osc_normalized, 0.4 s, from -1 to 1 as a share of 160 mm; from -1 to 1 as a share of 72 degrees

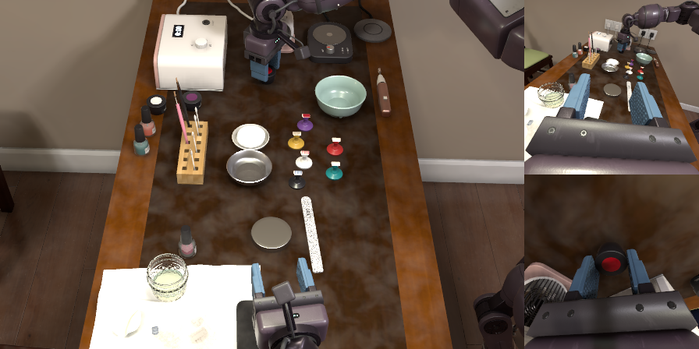R 797 -496 38, -1 -1 -100, 49 87 -1, 41. L 773 169 195, 19 -98 0, -98 -19 -2, 57. Camera 806 760 1047, 0 -68 -73, -100 -2 2

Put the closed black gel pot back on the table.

[0.000, -0.002, -0.055, 0.000, 0.000, 0.000, 0.33, 0.000, 0.000, 0.000, 0.000, 0.000, 0.000, -0.21]
